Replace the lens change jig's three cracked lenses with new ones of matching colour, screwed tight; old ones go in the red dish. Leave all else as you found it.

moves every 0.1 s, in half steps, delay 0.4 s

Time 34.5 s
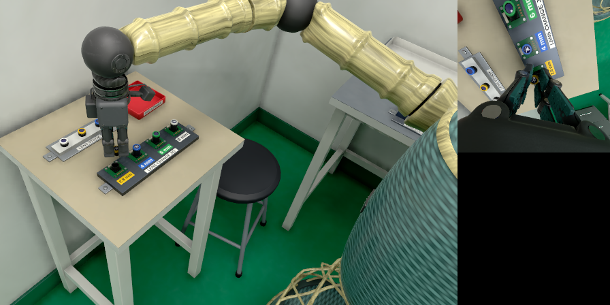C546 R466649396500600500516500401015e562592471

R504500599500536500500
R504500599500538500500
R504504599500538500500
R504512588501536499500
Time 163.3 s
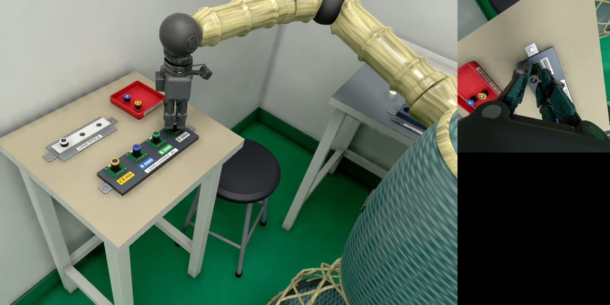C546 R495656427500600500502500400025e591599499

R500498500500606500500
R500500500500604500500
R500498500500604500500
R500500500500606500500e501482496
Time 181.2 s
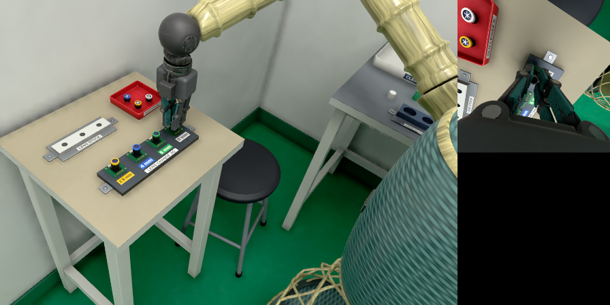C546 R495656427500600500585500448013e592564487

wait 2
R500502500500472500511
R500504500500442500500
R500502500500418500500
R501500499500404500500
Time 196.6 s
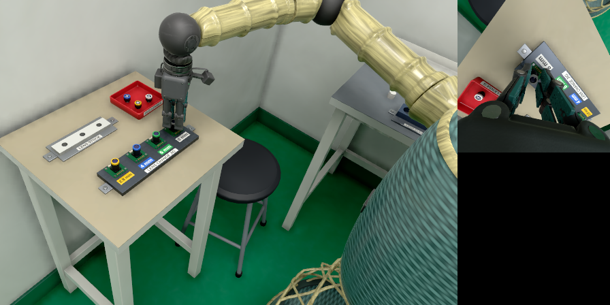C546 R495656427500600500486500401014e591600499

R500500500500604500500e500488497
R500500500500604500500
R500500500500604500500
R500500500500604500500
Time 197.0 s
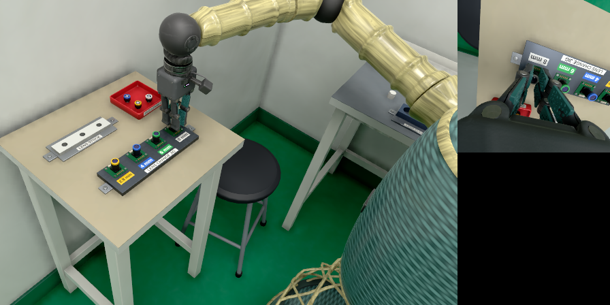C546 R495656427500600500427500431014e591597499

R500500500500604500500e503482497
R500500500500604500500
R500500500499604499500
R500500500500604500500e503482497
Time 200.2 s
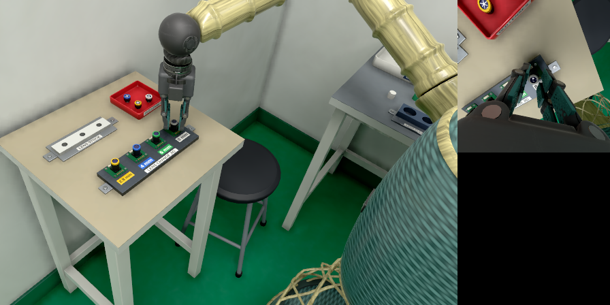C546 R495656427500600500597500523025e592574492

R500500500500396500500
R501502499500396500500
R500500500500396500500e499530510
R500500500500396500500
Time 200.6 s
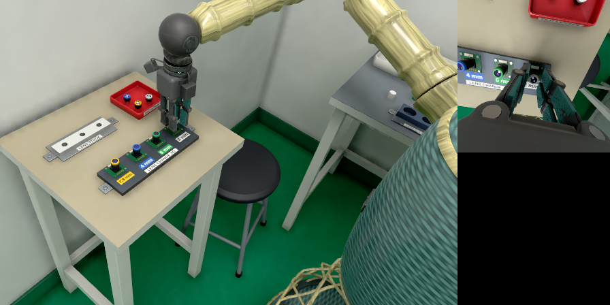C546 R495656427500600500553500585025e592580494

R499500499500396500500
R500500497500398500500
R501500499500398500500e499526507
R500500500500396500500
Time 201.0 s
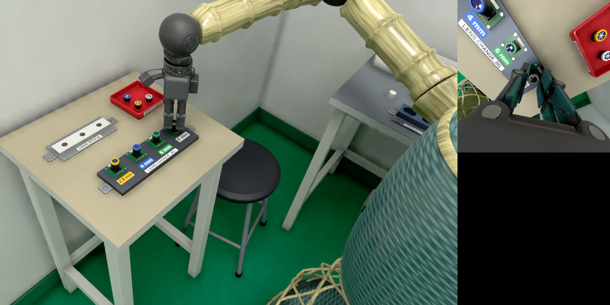C546 R495656427500600500468500595025e592586496

R499500501500394500500
R500500500500396500500
R501500499500396500500e499522504
R500500500500396500500
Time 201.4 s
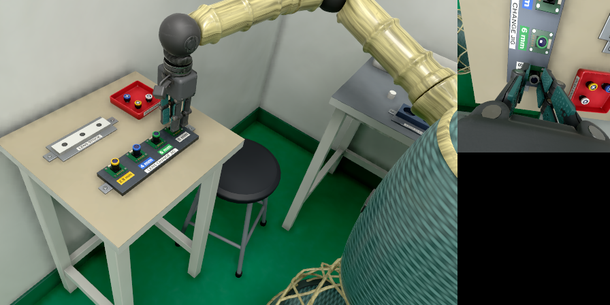C546 R495656427500600500415500553025e591591497

R500500500500396500500
R499498499501396501500e497520503
R501498499501396501500
R500502500500396500500
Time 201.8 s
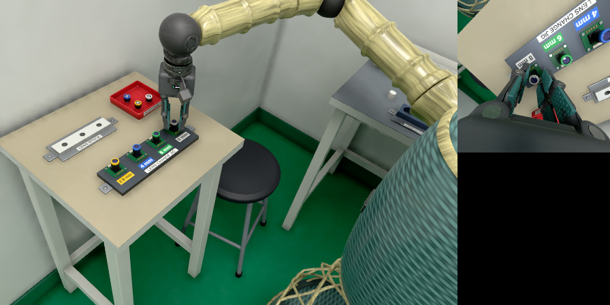C546 R495657427500600500405500469025e591596498

R500500500500400500500
R499500499500412500500e499514501
R500500500500434500483
R500500500501488499500
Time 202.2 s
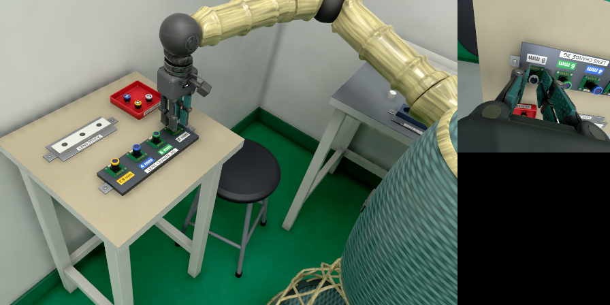C546 R495656427500600500447500415025e591599499

R501498499500542500500e499496499
R501498499500580500500
R501498499500598500500
R501498499500604500500e500488497
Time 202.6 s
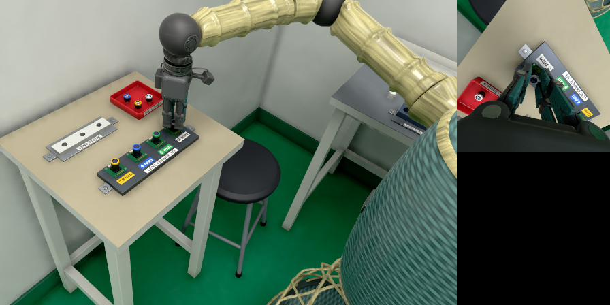C546 R495657427500600500487500401014e590601499

R501498499500604500500
R500498500500604500500
R501500499500606500500
R500498500500606500500e503480497
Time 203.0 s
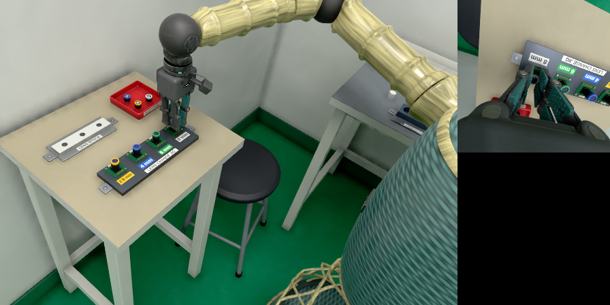C546 R495657427500600500428500431013e591598499

R500498500499604499500
R500498500500604500500
R501498499500604500500e501482496
R501498499500606500500
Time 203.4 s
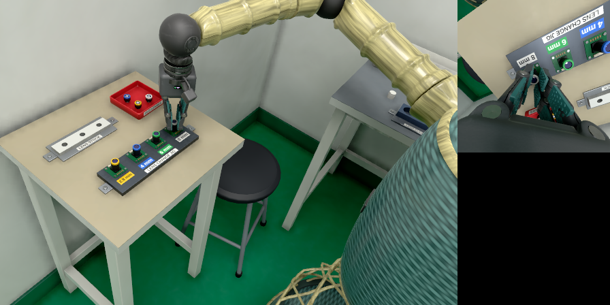C546 R495657427500600500400500502013e591594498

R501498499500604500500
R501498499500602500500
R501498499500604500500e501482496
R501500499499604499500
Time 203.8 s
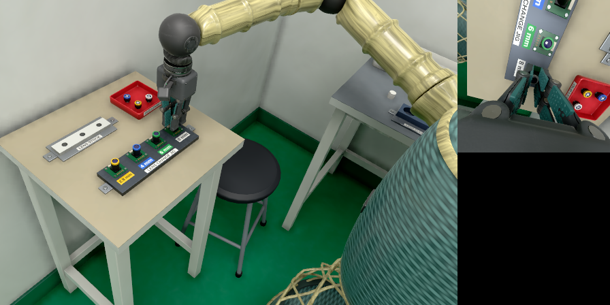C546 R495657427500600500431500572013e591590497

R500500500499604499500
R501500499500604500500
R501500499500604500500
R501500499500604500500e503476491
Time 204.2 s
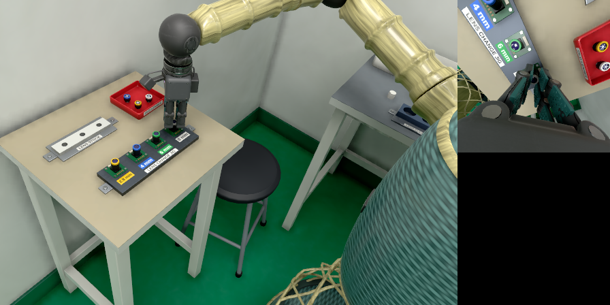C546 R495657427500600500502500600013e592585496

R501500499500602500500
R500500500500586500500
R500500500500568500500
R500500500500562500500
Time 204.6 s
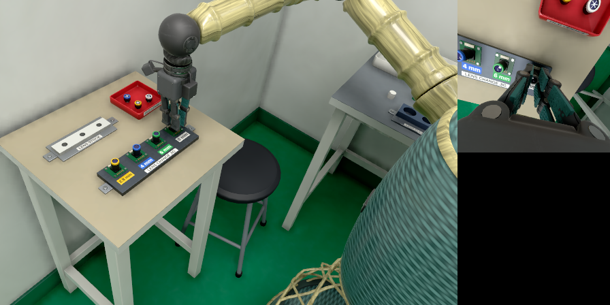C546 R495657427500600500572500569013e592579494

R501500499500562500500e503484494
R501500499500562500500
R501500499500558500500
R500500500500536500500
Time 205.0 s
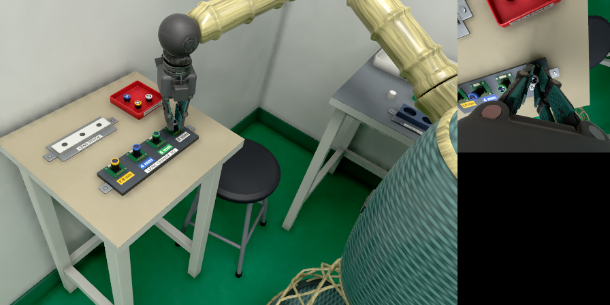C546 R495657427500600500599500515014e592574491

R500498500500514500500
hold
hold
R501498499500518500500
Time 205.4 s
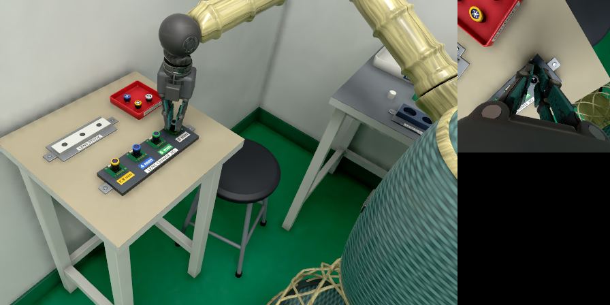C546 R495657427500600500599500484013e592571490

R501498499500534500500
R501498499500538500500
R500498500500536500500e499492496
R500498500500524500500
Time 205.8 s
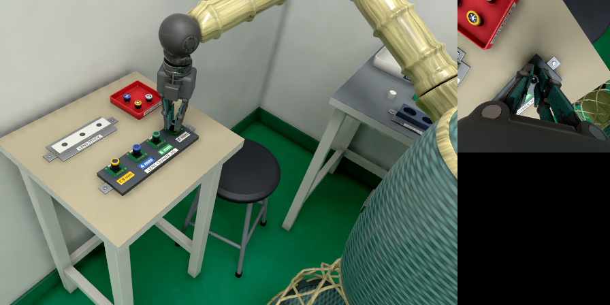C546 R495657427500600500598500478014e593570490

R500500500500510500500
hold
hold
R500498500500502500518
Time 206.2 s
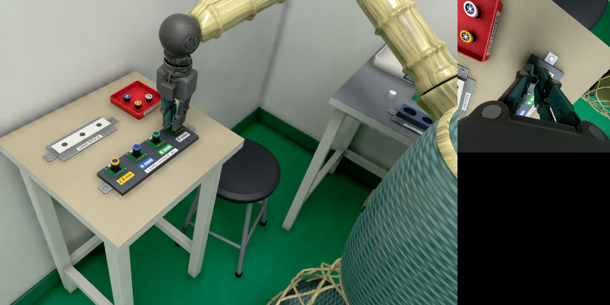C546 R495657427500600500590500457013e593568489

hold
hold
R501500499
R501494499
R500482500
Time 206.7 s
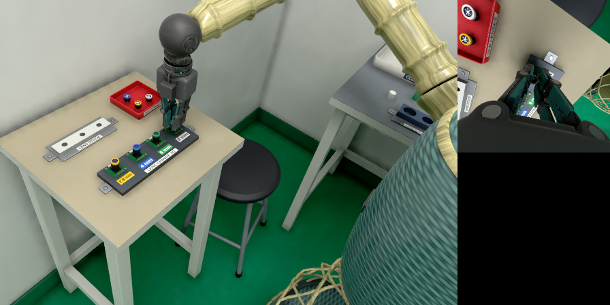C546 R495657427500600500590500456018e593568489

R500462500500500500540
R499442499500500500540
R500424497500500500540
R500410500501500499540e515466490
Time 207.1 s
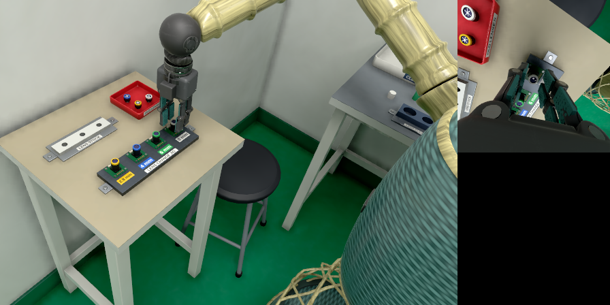C546 R495656427500600500589500455031e593567489

R500408500501500499539
R500420500500500500500
R499436499
R500458500
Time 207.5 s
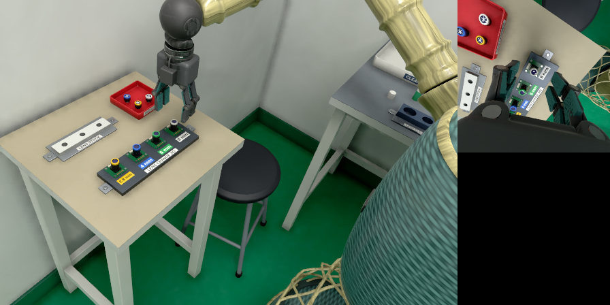C546 R495642426500600500589500455077e596561487

R500478500
hold
hold
hold
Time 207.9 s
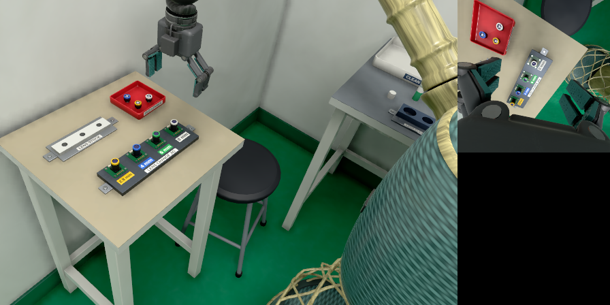C546 R495625427500600500589500455112e599555485

hold
hold
hold
hold
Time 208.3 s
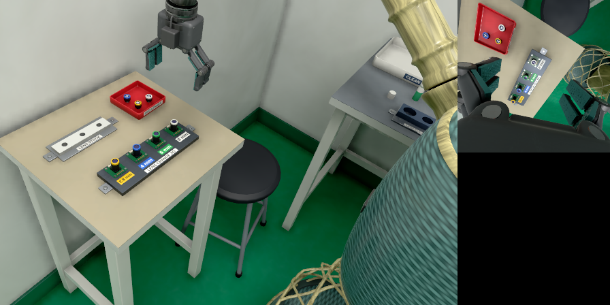C546 R495624427500600500589500455112e599555485

hold
hold
hold
hold
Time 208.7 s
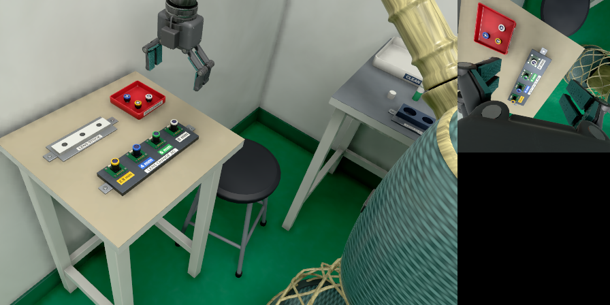C546 R495624427500600500589500455112e599555485

hold
hold
hold
hold
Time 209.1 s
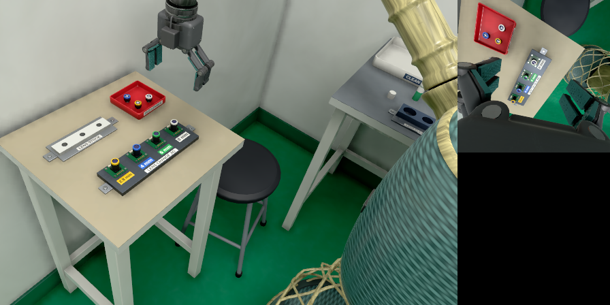C546 R495624427500600500589500455112e599555485

done
